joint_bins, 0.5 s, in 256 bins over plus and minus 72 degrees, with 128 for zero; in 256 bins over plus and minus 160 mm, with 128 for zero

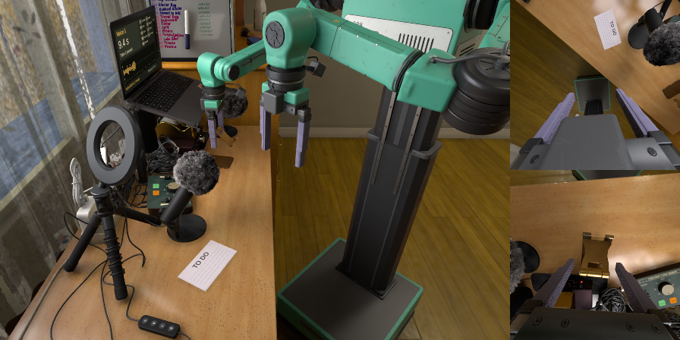R joints -43 43 23 117 48 -82 58, 254 -441 96, -1 0 -100, 81 58 0, 80. L joints 69 13 -79 107 72 -101 91, 387 -57 262, 0 0 -100, 0 -100 0, 80. Torso joints 856. Camera 828 316 609, -58 -59 -56, -71 70 0

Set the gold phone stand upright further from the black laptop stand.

128 128 128 128 128 128 128 255 128 128 128 128 128 128 128 255 128
